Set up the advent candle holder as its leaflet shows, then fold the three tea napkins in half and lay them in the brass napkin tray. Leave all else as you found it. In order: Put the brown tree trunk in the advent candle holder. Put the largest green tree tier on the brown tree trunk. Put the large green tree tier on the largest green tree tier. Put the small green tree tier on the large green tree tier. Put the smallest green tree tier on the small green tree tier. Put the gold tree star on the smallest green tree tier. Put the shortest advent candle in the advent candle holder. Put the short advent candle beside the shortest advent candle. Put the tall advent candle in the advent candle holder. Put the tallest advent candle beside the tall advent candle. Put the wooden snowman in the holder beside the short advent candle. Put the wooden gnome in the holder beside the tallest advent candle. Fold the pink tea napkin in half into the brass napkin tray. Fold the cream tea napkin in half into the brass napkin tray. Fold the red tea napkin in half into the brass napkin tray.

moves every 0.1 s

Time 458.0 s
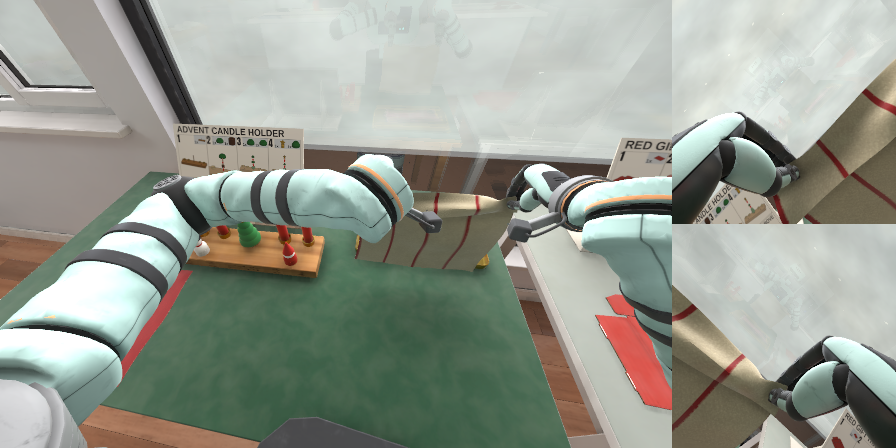C546 R575573331507591542516458589000t513537602i514548605m503547604e610592255 L520573341508591542484542411000t512464603i516452605m504454604e443561322 E515538

hold
hold
R501498501 L501499501
R503499503 L503499503
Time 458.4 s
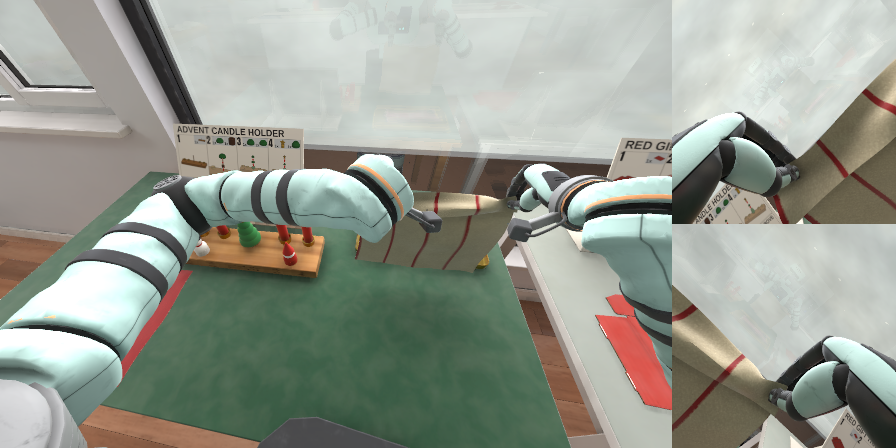C546 R575573332507591542516458589000t513537602i514548605m503547604e610592255 L520573342508591542484542411000t512464603i516452605m504454604e443562322 E515538

R505499506 L505499506
R507499508501501500500 L507499509501501500500
R509499510 L508499512
R510500512 L509500513
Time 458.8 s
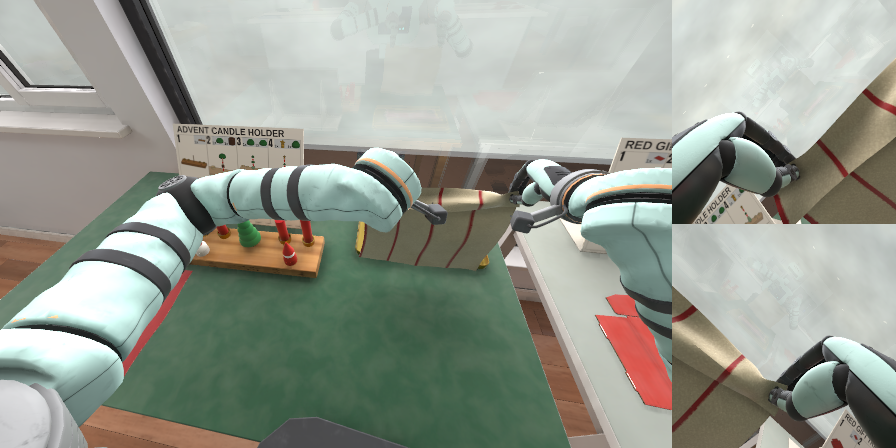C546 R578573336507590542517457589000t513537602i514548605m503547604e611591255 L524573346508590542483543411000t512464603i516452605m504454604e445562322 E515538

R510500514501501499500 L510500514501501499500
R510501514 L510501514
R508502514 L508502515
R506503515502500500500 L506503515502500500500
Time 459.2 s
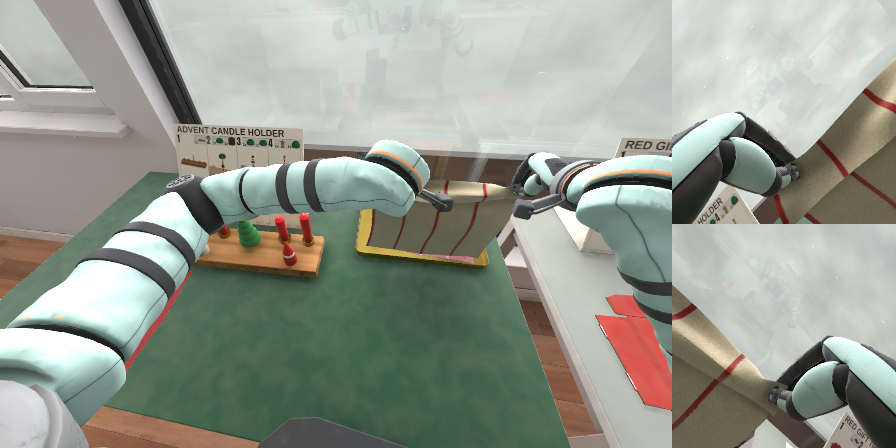C546 R583575342508590542518457588000t513537602i514548605m503547604e611590256 L528575352508590542483543412000t512464603i516452605m504454604e448561322 E515538

R504505515503500500500 L505505516
R503506515 L503506516502501499500
R502505513502500499500 L502505513502501499500
R501503510 L501503510502500499500
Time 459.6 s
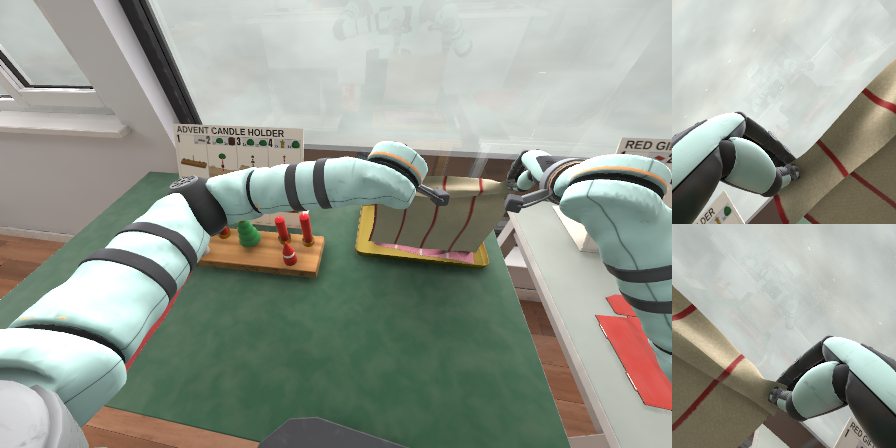C546 R585578350509589545517454587000t513537602i514548605m503547604e610590257 L531578360509589545482546413000t512464603i516452605m504454604e448562322 E515538

R501502507 L500502507
R500501505501500500500 L500502505
R499501502 L500502502e500498500
R500502500 L500502500e500498500
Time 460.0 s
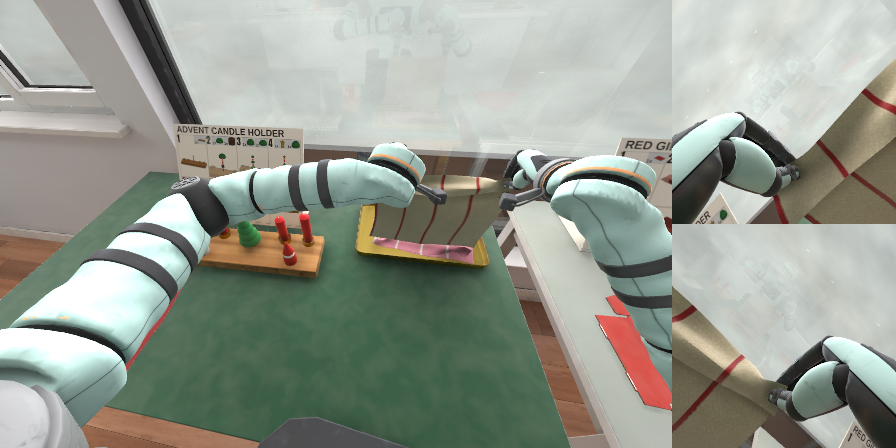C546 R586579352509588546517453587000t513537602i514548605m503547604e609591257 L531580363509588546482547413000t512464603i516452605m504454604e448562322 E515538

R500504500 L499503500
R499506500 L499506500
R499508501 L499508501
R500509501 L499510501
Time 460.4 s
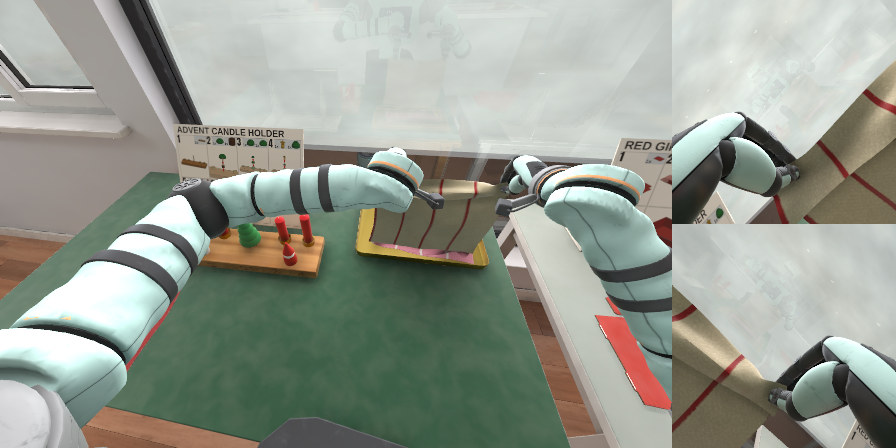C546 R586583353509588546517453587000t513537602i514548605m503547604e609592256 L531583364509588546483547413000t512464603i516452605m504454604e448563322 E515538

R499510500 L499510501
R500510501 L500509501
R500508504501500500500 L500508503501500500500
R500507506 L500507506502500500500
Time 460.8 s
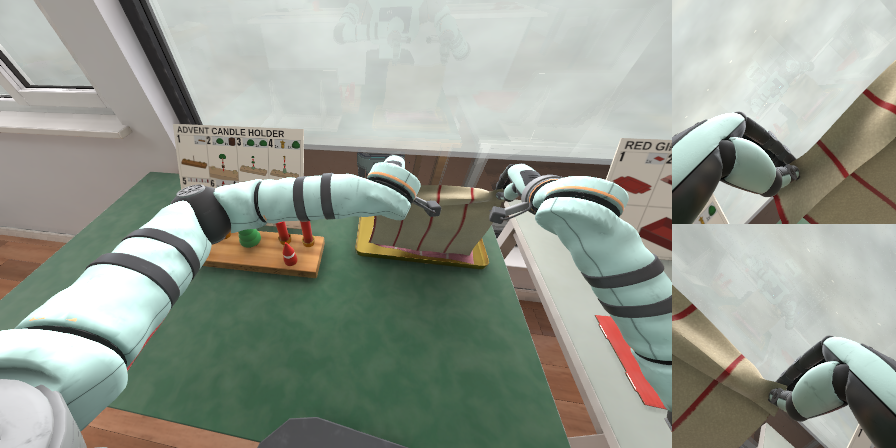C546 R586588355509588546517453586000t513537602i514548605m503547604e608594255 L532588365509588546482547414000t512464603i516452605m504454604e448566321 E515538

R500506507502500500500 L501506508
R501505508 L501506508502500499500
R501505508502500499500 L501506508
R501505508502500499500 L501505508502500499500
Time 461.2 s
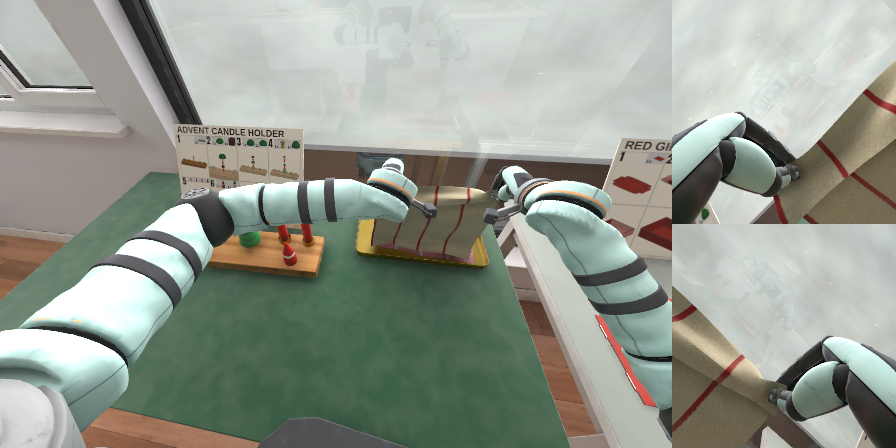C546 R587591358509587548517451586000t513537602i514548605m503547604e607595255 L532591369510587548483549415000t512464603i516452605m504454604e449567321 E515538

R501506508502500499500 L500505507
R501506507502500500500 L500506507502500500500
R501506507503500500500 L501506507503500500500e503499500
R501506507503500499500 L501506507503500499500
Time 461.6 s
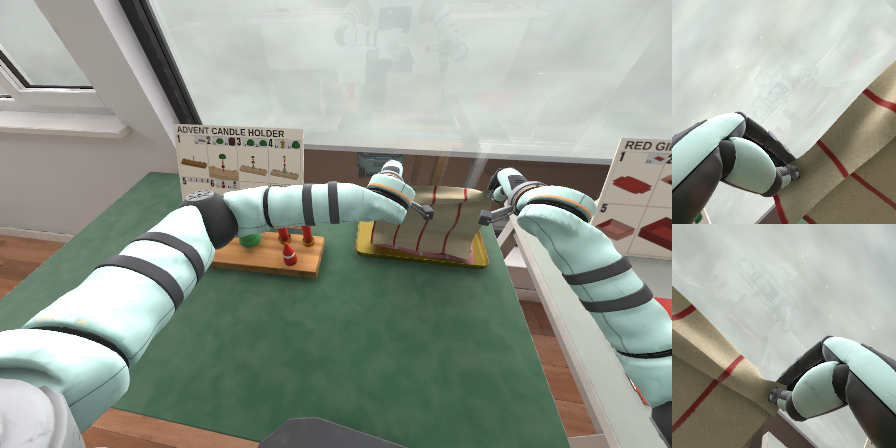C546 R588595362510585551517448584000t513537602i514548605m503547604e606596256 L533595373510585551483552416000t512464603i516452605m504454604e450567320 E515538

R501506507502500499500 L501506507
R501506507502500500500 L500507507502500500500
R500505506502500500500 L500505506
R500504505502500499500 L500504505502500499500
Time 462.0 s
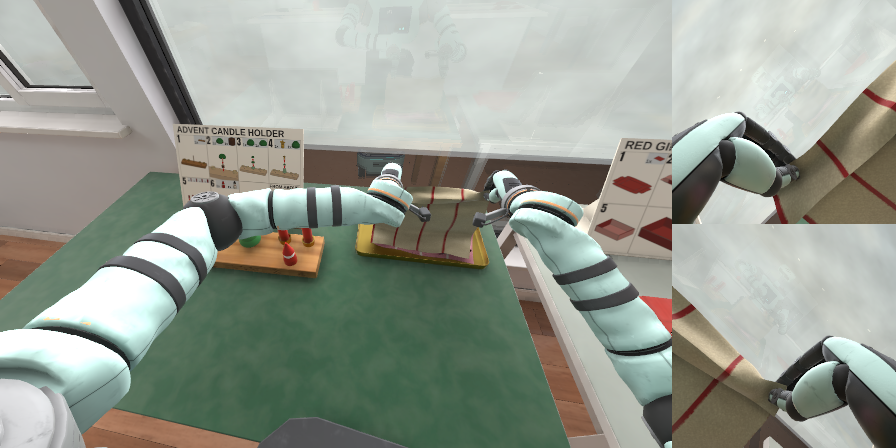C546 R588598366510584554516445582000t513537602i514548605m503547604e604597256 L534598377510584553483554418000t512464603i516452605m504454604e451569320 E515538

R500502503 L500502503
R500501502 L500501501
L500500500
L499499500
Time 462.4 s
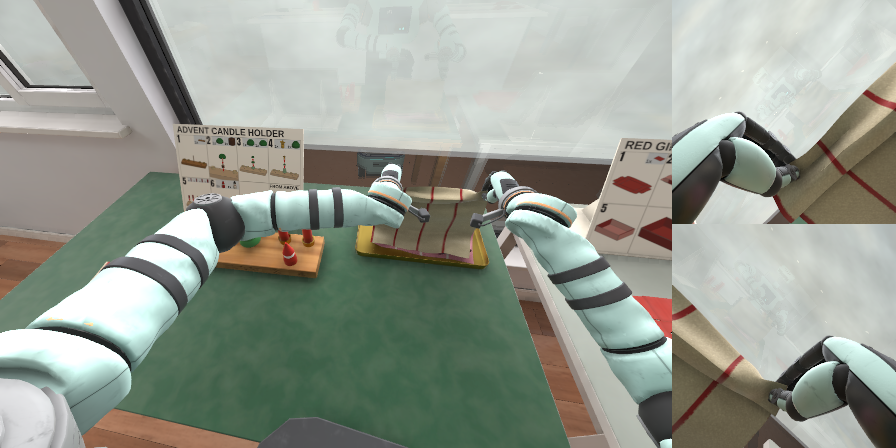C546 R589599368511583554516444582000t513537602i514548605m503547604e603597257 L534599378511583555484556419000t512464603i516452605m504454604e452569320 E515538

hold
hold
hold
hold
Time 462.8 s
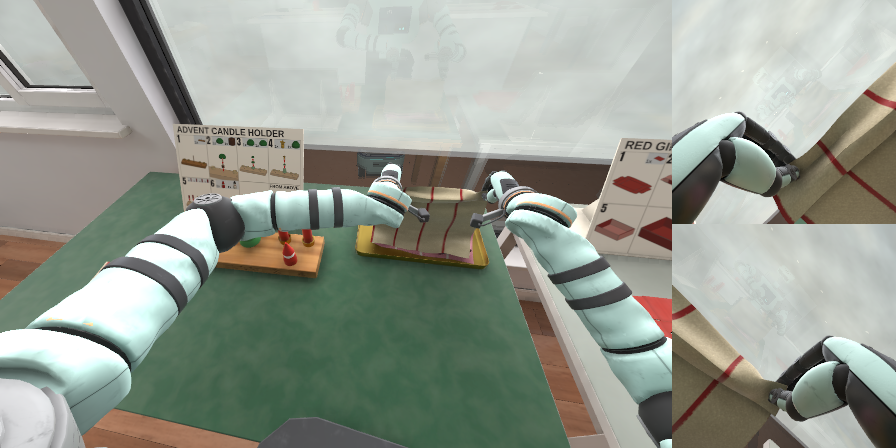C546 R589599368511583554516444582000t513537602i514548605m503547604e603597257 L534599378511583555484556419000t512464603i516452605m504454604e452569320 E515538

hold
R499500500501500500500 L500500500501500500500
R500502502 L500502502
R501504504501501500500 L500503504501500500500
R501505506502501500500 L500504506502501499500
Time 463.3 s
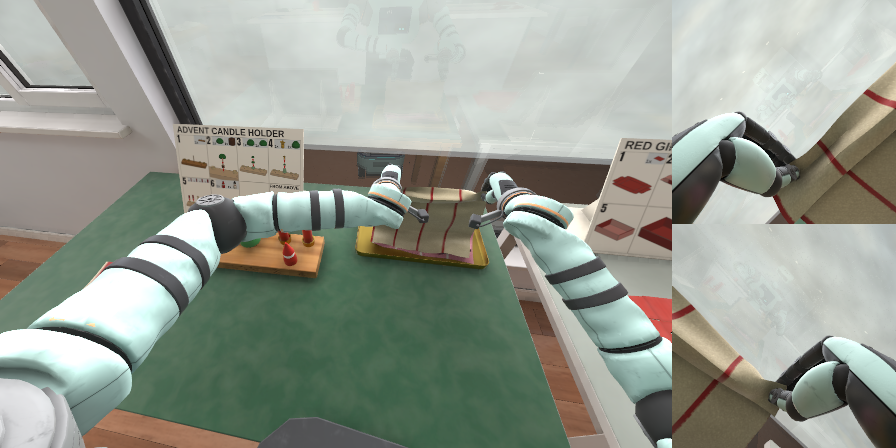C546 R589600369511583555516444581000t513537602i514548605m503547604e603597257 L534600380511583555484556419000t512464603i516452605m504454604e453570320 E515538

R501506507502500499500 L501507508502501499500
R501508509502500499500 L501509509
R501509509503501500500 L502509509502500500500
R501509509 L502508509503500499500
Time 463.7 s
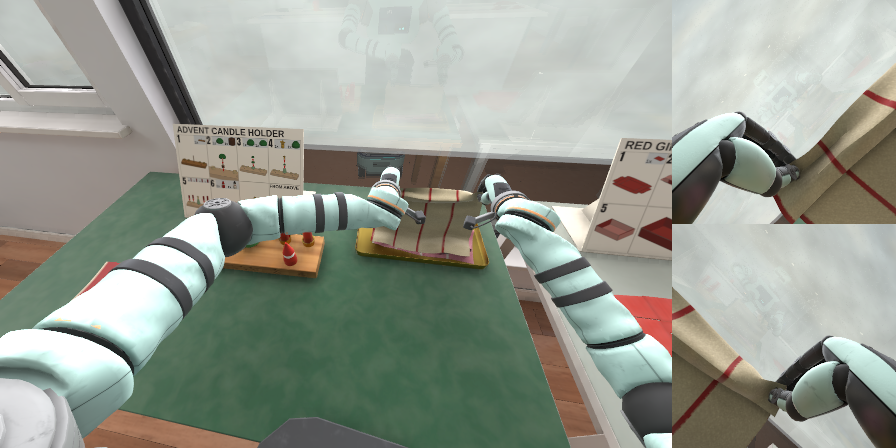C546 R590605373512581558517441579000t513537602i514548605m503547604e600598259 L535605384512581558483559421000t512464603i516452605m504454604e455571319 E515538

R501509509502500499500 L501508510503501499500
R501509509503500499500 L501509510
R502510509503501499500 L501509509502501500500
R502509509 L501509509503500499500e511501498
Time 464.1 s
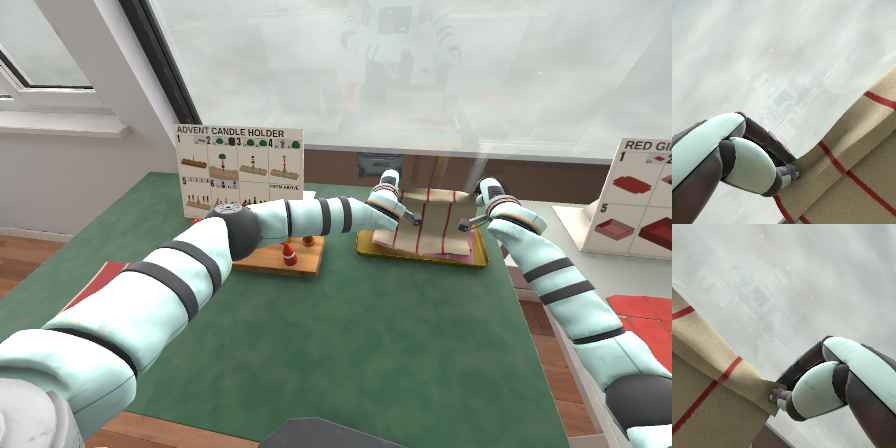C546 R591610378513578561517438577000t513537602i514548605m503547604e597599261 L537610389513579560483562423000t512464603i516452605m504454604e458573318 E515538

R501508509502500499500 L501509510502500499500
R501508510 L502508510502500500500
R501508510502500500500 L501507510502500500500
R502508509 L501508509
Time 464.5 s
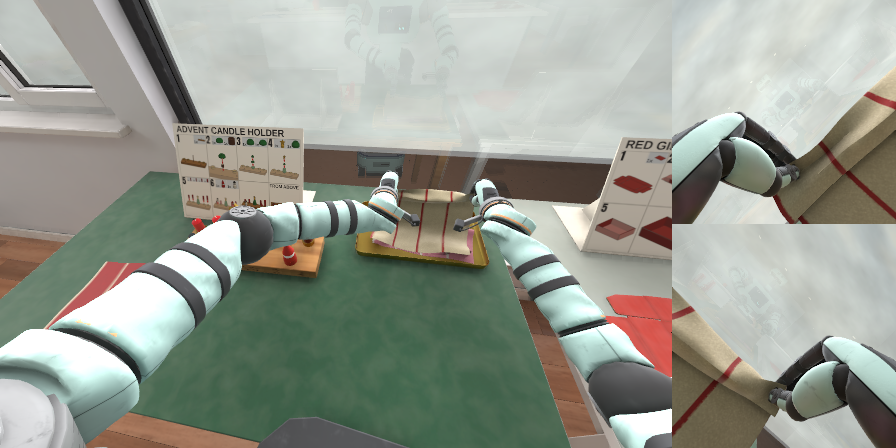C546 R592614383514577563516436575000t513537602i514548605m503547604e593598264 L538614394513577563483564425000t512464603i516452605m504454604e463574316 E515538

R502507509502500500500 L501508509501500499500
R502508510 L502508510502500499500
R501508510502500499500 L502508510
R502507509 L501508509501500500500
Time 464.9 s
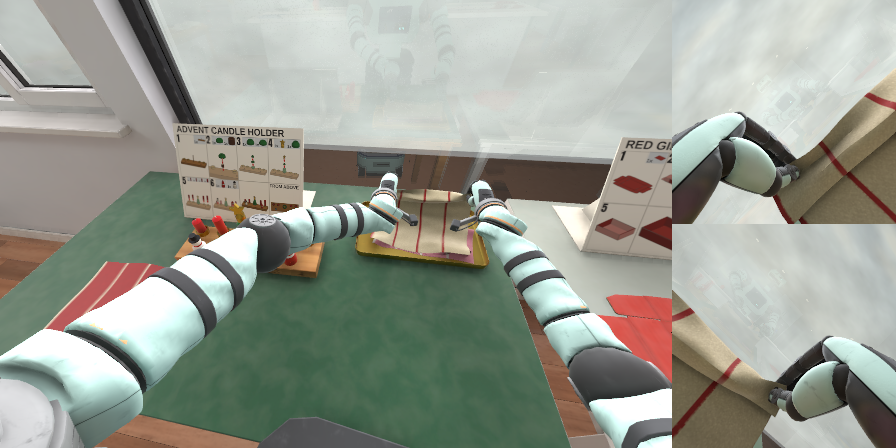C546 R593619388514575565516434573000t513537602i514548605m503547604e588597268 L539619400514576564484565426000t512464603i516452605m504454604e471576313 E515538

R500507504499501500500 L500507504500500500500
R499505498496501501500 L499505499498500500500
R499502493494500501500 L497504493495500501500
R498501489492500502500e514493498 L496502488492500502500
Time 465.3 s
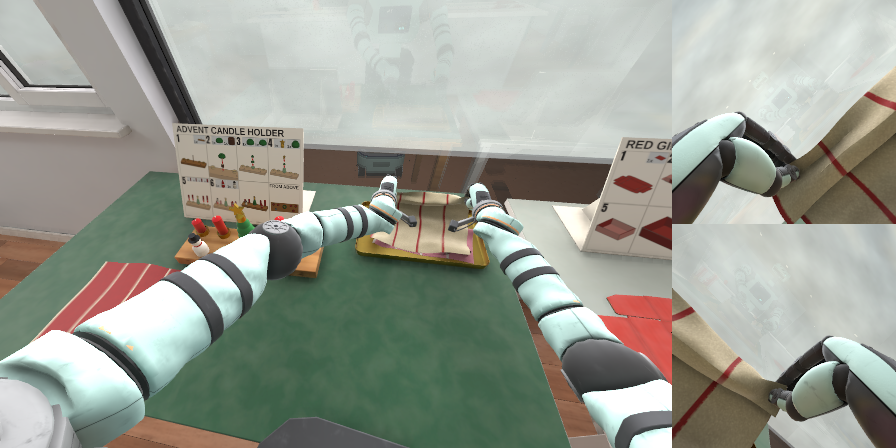C546 R593622388513578561517438577000t513537602i514548605m503547604e588595270 L539622400513578561483563424000t512464603i516452605m504454604e474577312 E515538

R497501487491500502500e515493497 L496501487491500502500
R496501486491500502500e512495497 L496501487491500502500
R497502487491500502500 L496501487491500502500
R497502488491500502500 L496501487491500502500
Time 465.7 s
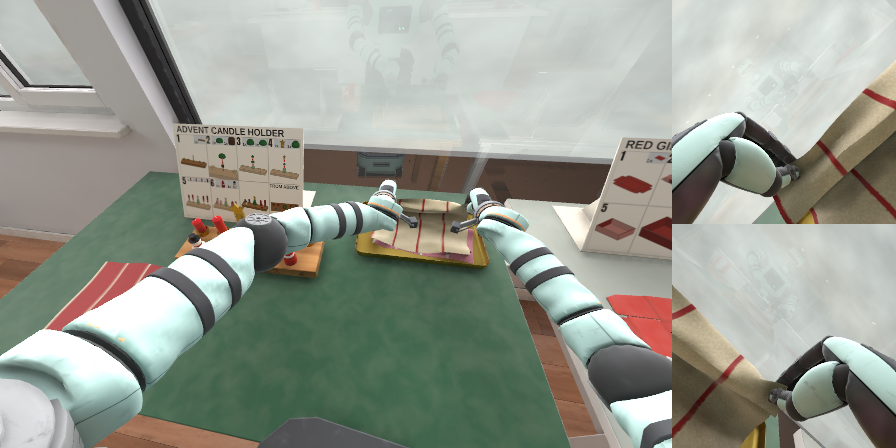C546 R592624383511586550519449584000t513537602i514548605m503547604e594594268 L538624395511586550481551416000t512464603i516452605m504454604e468575315 E515538

R497501488491500502500 L497501487491500502500
R497502488491499502500 L497501488491500502500
R497502489491499502500 L497502489491500501500
R497501490491500501500 L497502489491500501500
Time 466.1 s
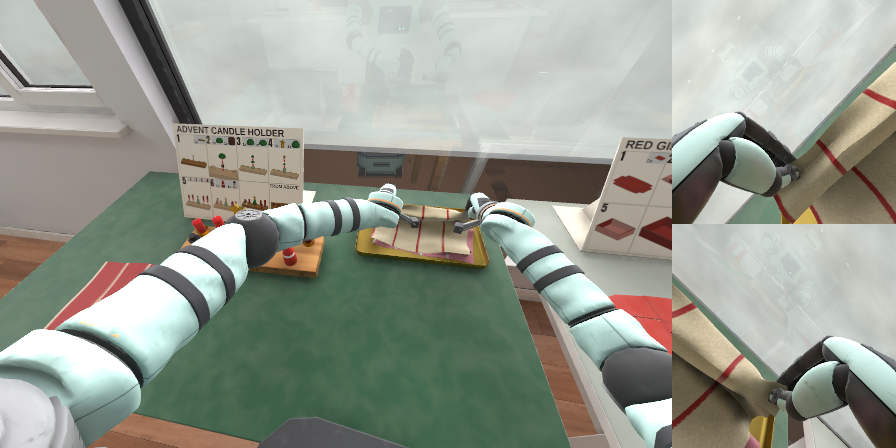C546 R591626377508592537520462590000t513537602i514548605m503547604e596593267 L537626390508592538480539410000t512464603i516452605m504454604e465575316 E515538

R497501490491500501500 L497502489491500502500
R497502489492500502500 L496502490491500502500
R497501490493500502500 L497501490492500502500e501495501
R498501492494500501500 L498501491494500501500e502495501
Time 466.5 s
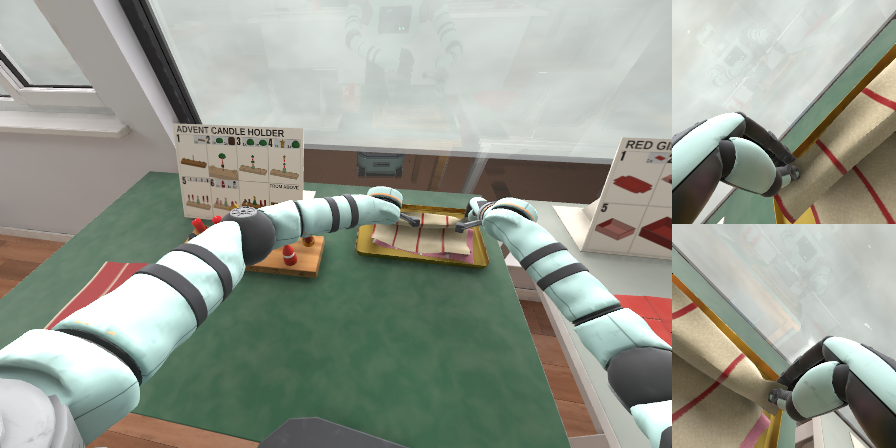C546 R590628373506596526521474594000t513537602i514548605m503547604e598592266 L535628385505597525479526406000t512464603i516452605m504454604e464573316 E515538

R499500494495500501500 L498500494496500501500
R499499496496500501500 L498500495497500501500
hold
L499498499499500500500
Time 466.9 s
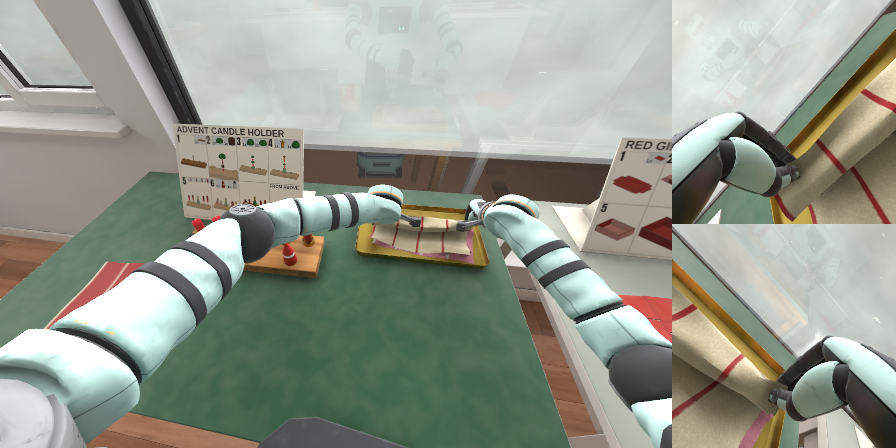C546 R589628371504598520521479596000t513537602i514548605m503547604e598591267 L535629383504598521479521405000t512464603i516452605m504454604e464573317 E515538

R499498498 L499498499
hold
hold
hold
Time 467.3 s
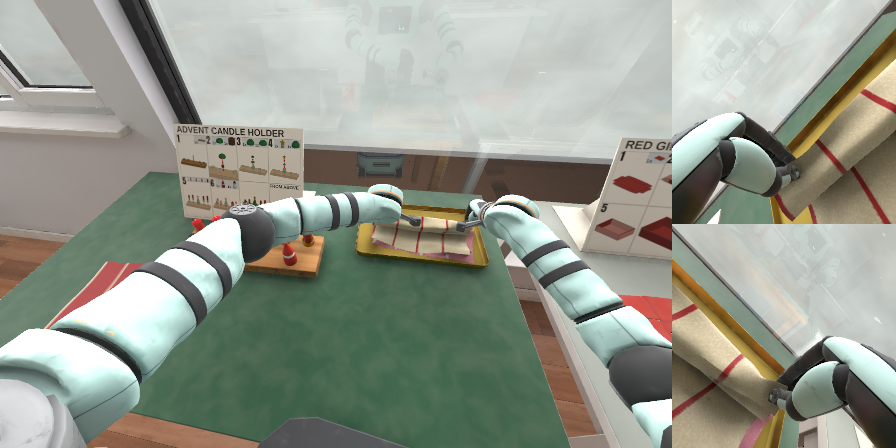C546 R589628371504598520521479596000t513537602i514548605m503547604e598591267 L535629383504598520479521404000t512464603i516452605m504454604e464573317 E515538

hold
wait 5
R499498498 L498498497499500500500
R498498496499500500500 L498498496
R497498494498501500500 L497498495498501500500
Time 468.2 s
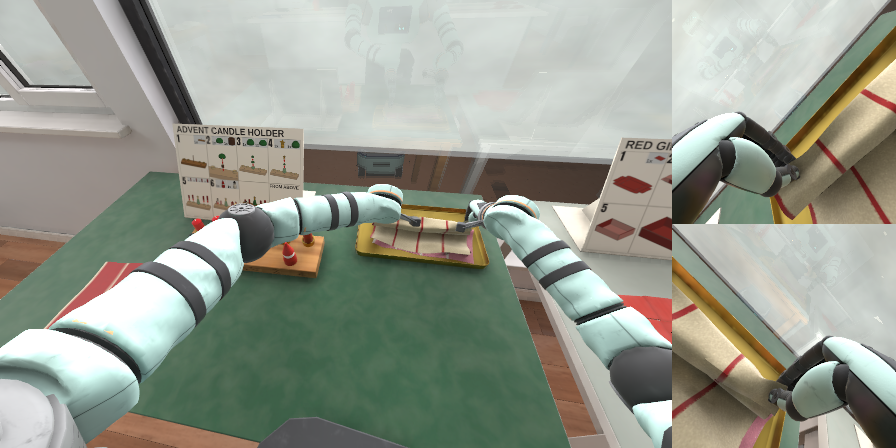C546 R589628370504598519521480596000t513537602i514548605m503547604e598592266 L535629382504598519479519404000t512464603i516452605m504454604e463572317 E515538

R497498493497501501500 L497498493497501501500
R496498491496501501500 L497497491496501501500
R496498489496501501500 L496497490495501501500
R496498489496501501500 L496498490495501501500
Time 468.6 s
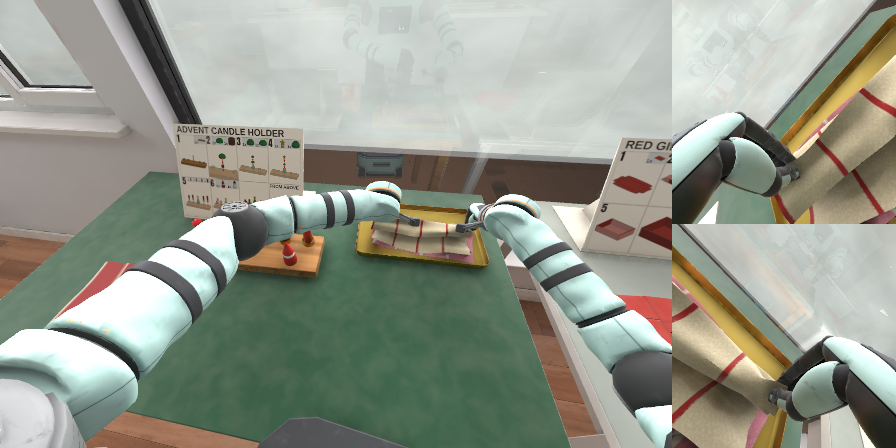C546 R588628366503599514523486596000t513537602i514548605m503547604e598592265 L534628379503599513477513404000t512464603i516452605m504454604e461572318 E515538

R495497490496501501500 L496498490495501501500
R495498490495500501500 L497498491495501501500
R496498490495500501500 L497499493495501501500
R497499491495501501500 L497499494495501501500
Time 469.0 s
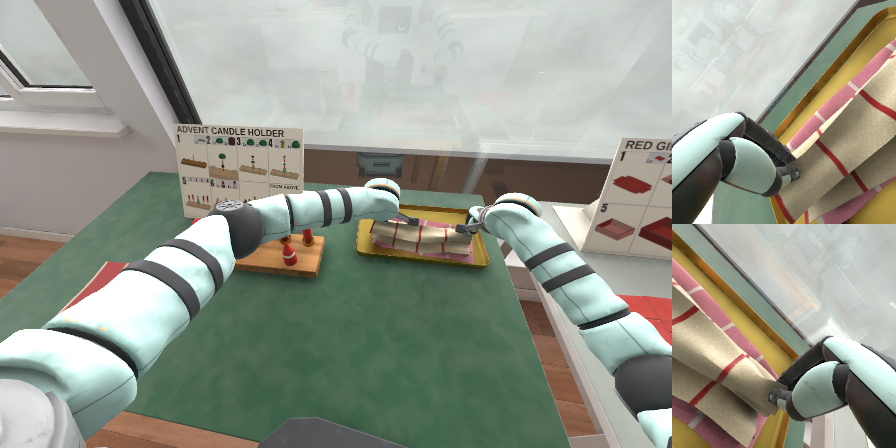C546 R586628363502600508524492597000t513537602i514548605m503547604e599593265 L533629376502600506476506403000t512464603i516452605m504454604e459572318 E515538

R497499492494501501500 L497499494495500502500
R497499493494501501500 L498499495494500502500
R497499493494501501500 L498500495494501501500
R497501493495500501500 L498501495496501501500
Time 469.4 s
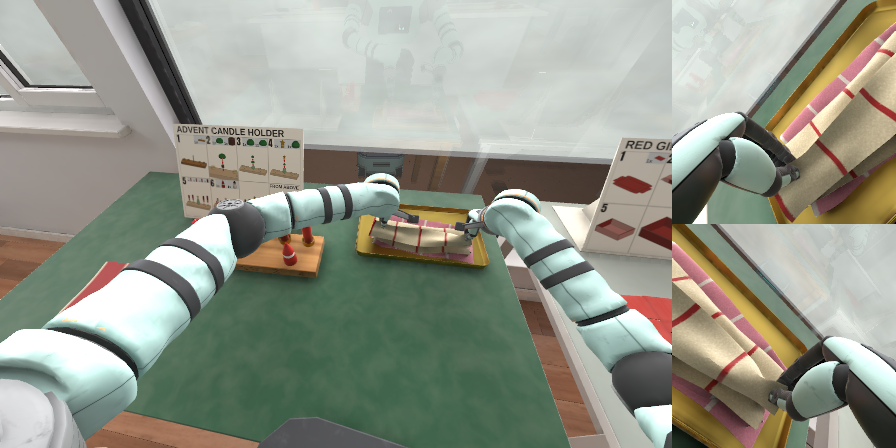C546 R585629359500600498525502597000t513537602i514548605m503547604e598593265 L532629373499600497474497403000t512464603i516452605m504454604e460571318 E515538

R497503494496500501500 L498503496497500501500
R498504497 L498504497
R499504499 L499505498
R500504499 L499504499
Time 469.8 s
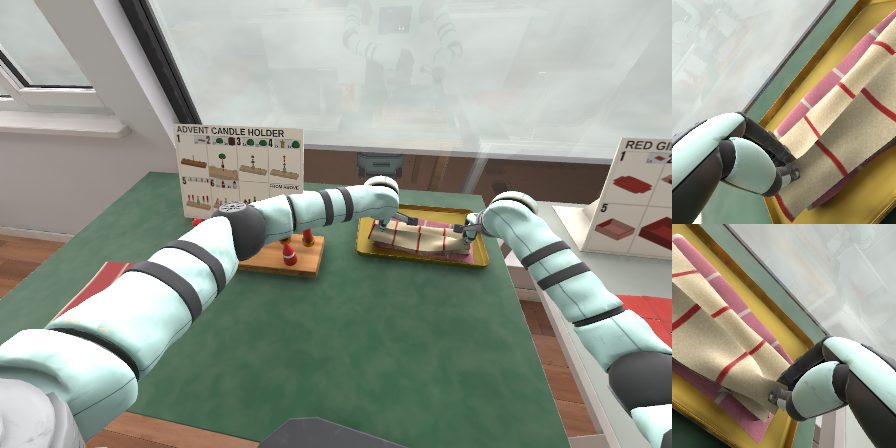C546 R585632358499600495525505597000t513537602i514548605m503547604e598593266 L532632372498600495475494403000t512464603i516452605m504454604e460572318 E515538

R500502499 L499501499
R499500499 L499499499
L499499499
hold
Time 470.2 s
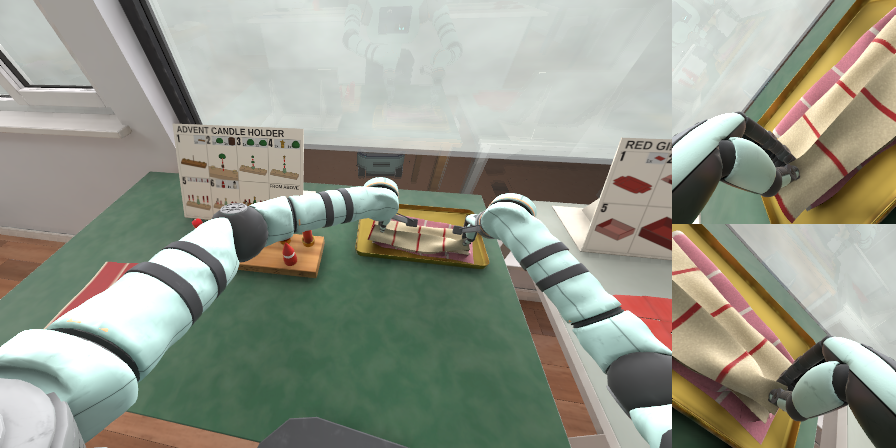C546 R585633358499600495525505597000t513537602i514548605m503547604e597593265 L531633373498600495475494403000t512464603i516452605m504454604e461573317 E515538

hold
R500496499501500500500 L499495499501500499500
R500493501503500500500 L499492500503500499500
R500490502504500499500 L499490500504499499500
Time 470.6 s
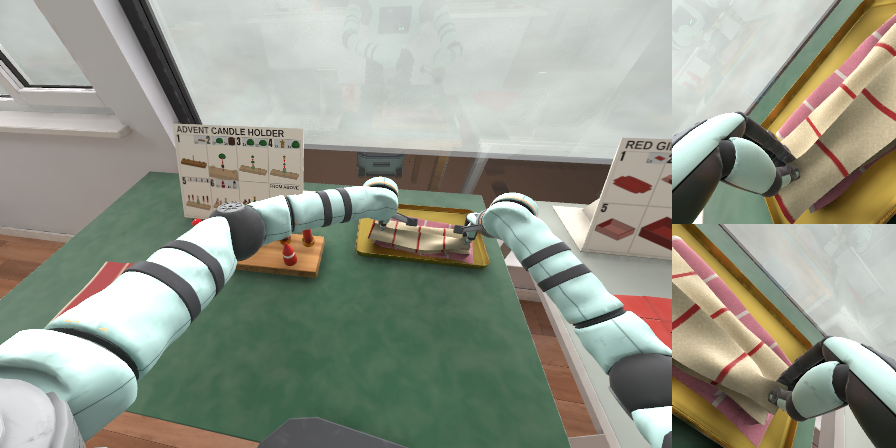C546 R585631359499600498525502597000t513537602i514548605m503547604e598593265 L531631373499600498475498403000t512464603i516452605m504454604e460572318 E515538

R501488503505499499500 L499488501505499499500
R501486505506498498500e505495501 L500485503507499498500
R501485507507499498500 L500484505508499498500
R502486509509499498500 L500486507509499498500
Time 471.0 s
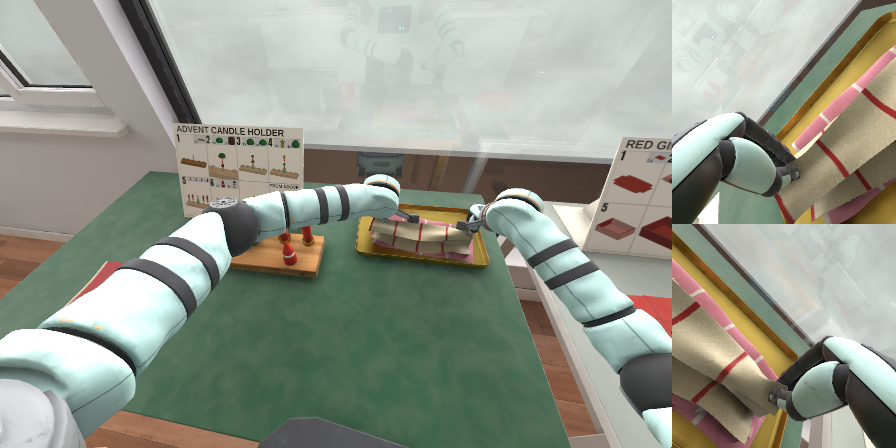C546 R585626361502600506524494597000t513537602i514548605m503547604e600592265 L532626375502600507476507403000t512464603i516452605m504454604e457571319 E515538

R502487510510499498500 L501488509510499498500
R502488511511500498500 L502490510511500497500
R502490512511500497500 L502491512511500497500e503498500
R502491512511500497500 L502491513511500498500
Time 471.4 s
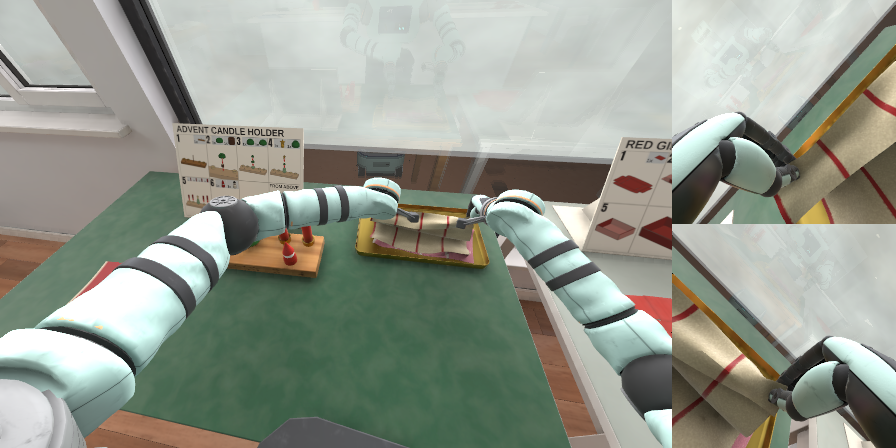C546 R587621368506597523522476594000t513537602i514548605m503547604e600592264 L533621382506597524478525406000t512464603i516452605m504454604e457570319 E515538

R502491513511500497500 L502491513511500498500
R503492513511500498500 L502492512511500497500
R503493513512500498500 L503493512511500497500
R503495514512500497500 L503495513511500497500
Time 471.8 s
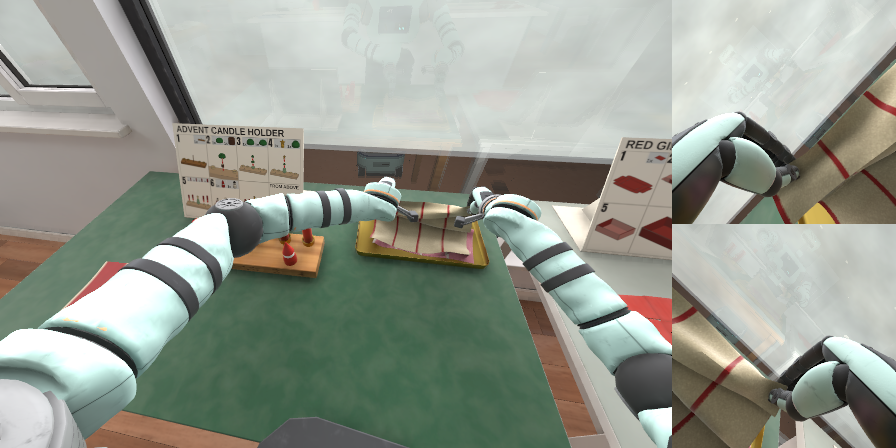C546 R589618374508592538521461590000t513537602i514548605m503547604e599593265 L535618387509592538479539411000t512464603i516452605m504454604e459571318 E515538

R503497514511500497500 L502498514510500498500
R503499514510500498500 L502501514510500498500
R503502515510500498500 L503502514510500497500
R503503515510500497500 L503503514510500497500
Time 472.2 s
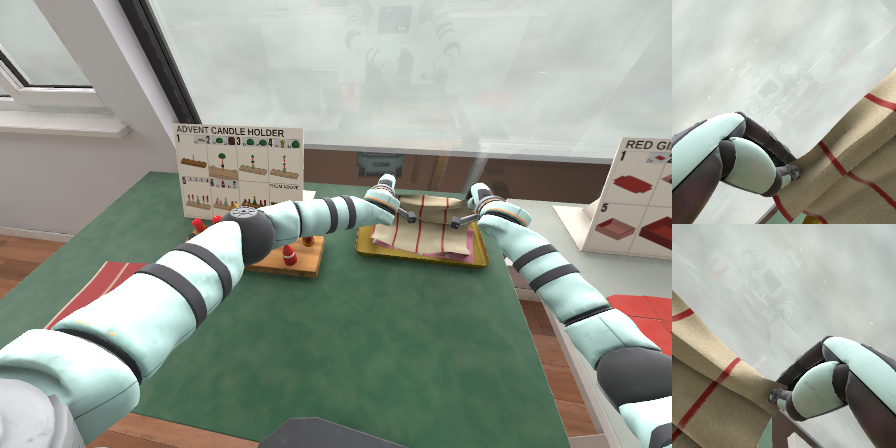C546 R590619382512585551520447583000t513537602i514548605m503547604e595593267 L536619395512585551480553417000t512464603i516452605m504454604e463574316 E515538

R503503514510501498500 L502503514509500498500
R502503511508501498500 L502503512508500498500
R501502509507500498500 L501502509507500498500
R501501506505500499500 L500500506505500499500
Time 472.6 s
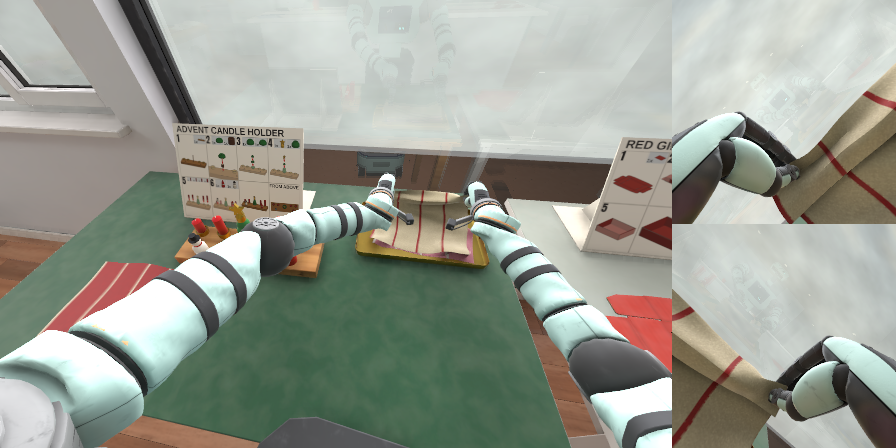C546 R592621389515577562518436575000t513537602i514548605m503547604e589594270 L538621402515577562482563425000t513464603i516452605m504454604e471577313 E515538

R501500504503500499500 L500499503504500499500
R500499501502500499500 L500499500
hold
hold
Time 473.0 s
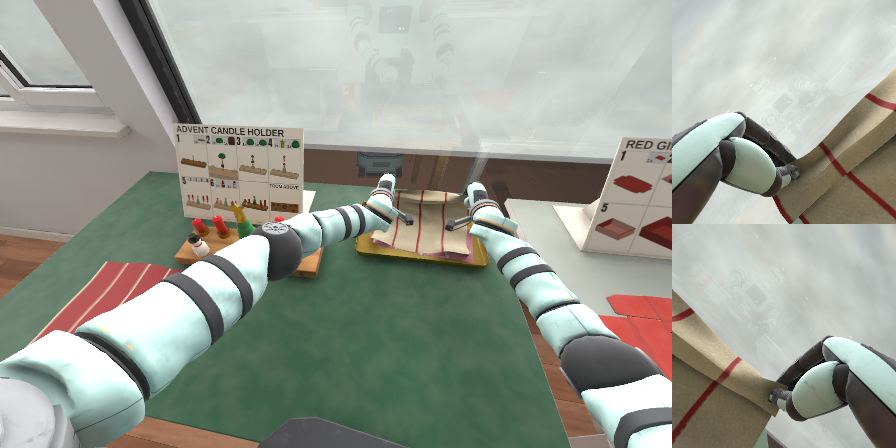C546 R592621390515576564517435574000t513537602i514548605m503547604e586595271 L538621403515575564482566427000t513464603i516452605m504454604e475577311 E515538

L498497498
R499497499
hold
L498497497
hold
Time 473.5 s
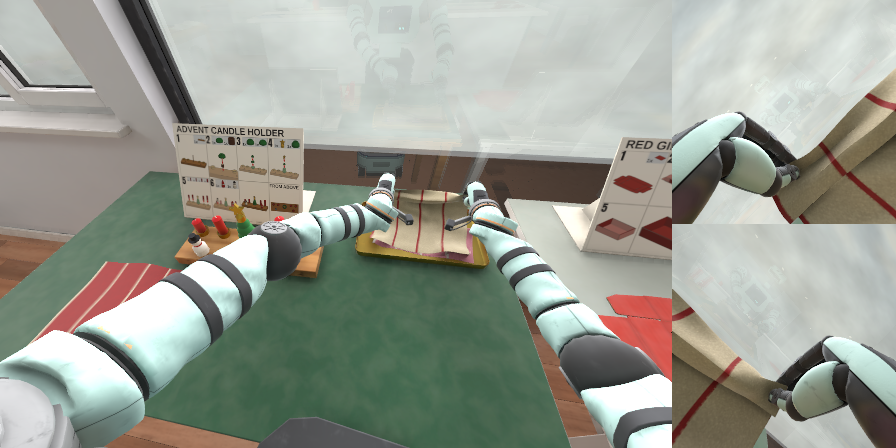C546 R592621390515576564517435574000t513537602i514548605m503547604e586594271 L538621403515576564482566427000t513464603i516452605m504454604e474577311 E515538

L498497497
hold
hold
hold
R499497497499500500500 L498498497499500500500
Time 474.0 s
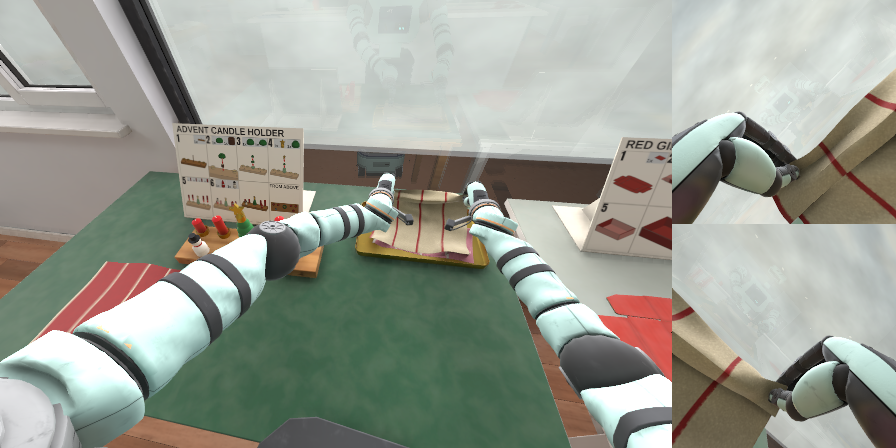C546 R592621390515576564517435574000t513537602i514548605m503547604e586594271 L538621402515576564482566427000t513464603i516452605m504454604e474577311 E515538

R499497495498500501500 L498498495498500501500
R499498493497501501500 L498498494496500501500
R499498492495501501500 L497498493495500501500
R498498491493500502500 L497498491494501502500
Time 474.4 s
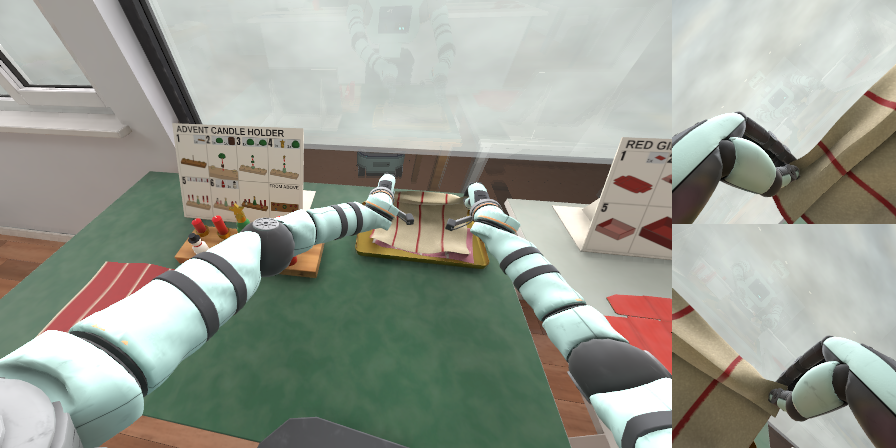C546 R592621388515578560519438576000t513537602i514548605m503547604e589594270 L538621401514579560482562424000t513464603i516452605m504454604e471577313 E515538

R498499490492500502500 L497498490492501502500
R497499489492501502500 L497498490492501502500e495492504
R497499489492501502500 L498499490492501502500e496492504
R497500490492500502500e507493501 L497500490491500502500
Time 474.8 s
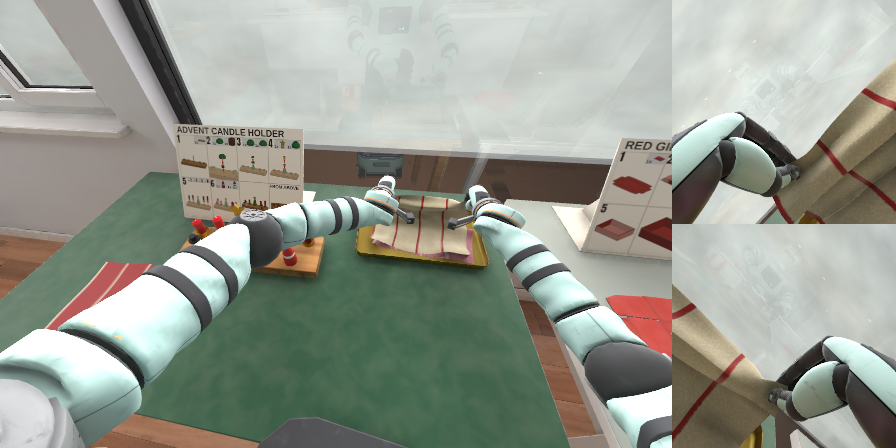C546 R591622384513585551521448582000t513537602i514548605m503547604e593594268 L537622397513585551479552418000t513464603i516452605m504454604e467574315 E515538

R498501490491500502500 L497501491491500502500
R498500492491500502500 L498500492492500502500
R497500492492500502500 L497500492492500502500
R498500492492500502500 L497500492492500502500
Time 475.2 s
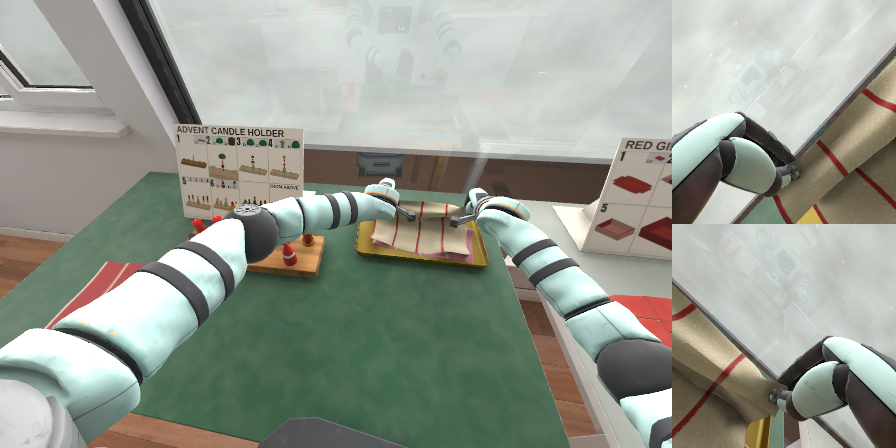C546 R590623379510592538523461589000t513537602i514548605m503547604e595591269 L536623393509592538477539411000t513464603i516452605m504454604e465572316 E515538

R498501492492500502500 L498501492492500502500
R498501493492500502500 L498501492491500502500
R498501493491500502500 L498501492491500502500
R497502493491500502500 L497502493492500502500
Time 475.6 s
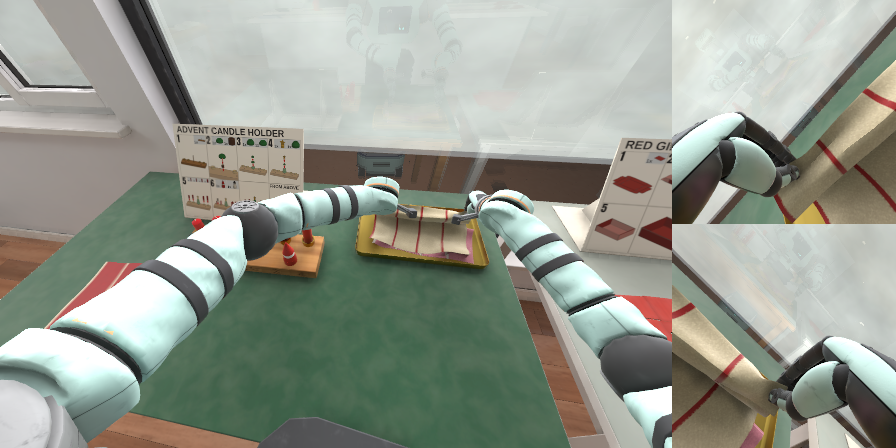C546 R590625376507596526524474593000t513537602i514548605m503547604e596590270 L535625390506596526476526407000t513464603i516452605m504454604e465571317 E515538

R497502493492500502500 L497502493492500502500
R498502493492500502500 L497502493492500502500
R498502493492500502500 L497503492492500502500
R498503492492500502500 L498503492492500502500
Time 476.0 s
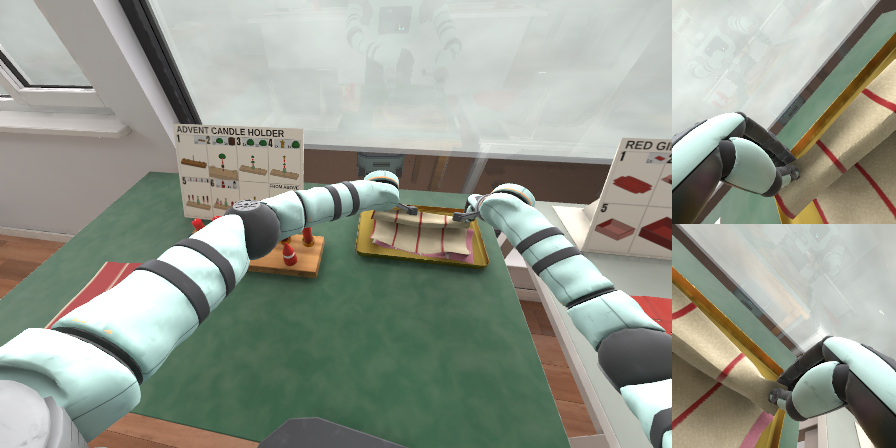C546 R589627373503599513525486596000t513537602i514548605m503547604e595588271 L535627387503599513475514404000t513464603i516452605m504454604e466570317 E515538

R498503492492500502500 L497503492492500502500
R498503493492500502500 L497503492492500502500
R497503494492500502500 L497504493492500502500
R497503494493500502500 L498503494493500501500
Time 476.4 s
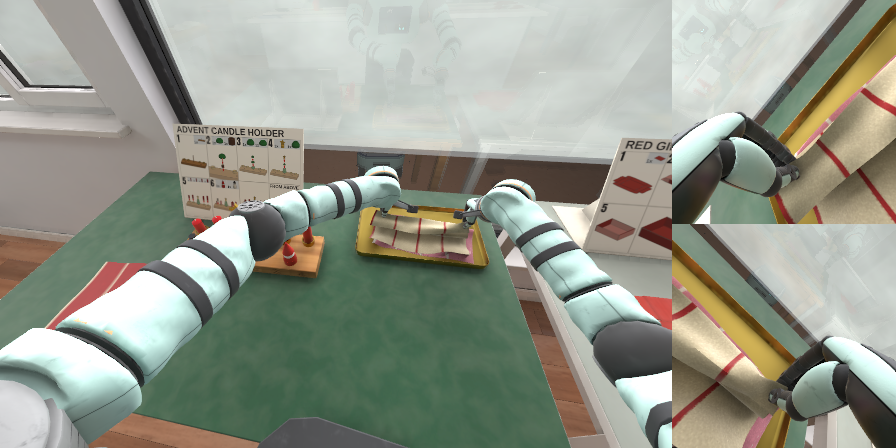C546 R588630370500600501525499597000t513537602i514548605m503547604e593587273 L534629384500600501475501403000t513464603i516452605m504454604e469570316 E515538

R498502495494500501500 L498502494494500501500
R499501496495500501500 L498501495495500501500
R499500496497500501500 L498500496497500501500
R499499497
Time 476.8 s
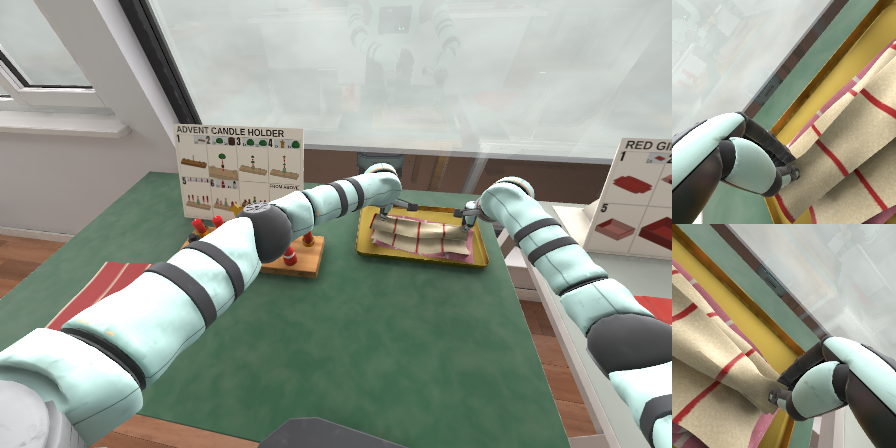C546 R587631368498600494525507597000t513537602i514548605m503547604e592586274 L533631382498600493475493403000t513464603i516452605m504454604e471571315 E515538

hold
hold
hold
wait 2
R499495498501500499500 L499495497501500500500
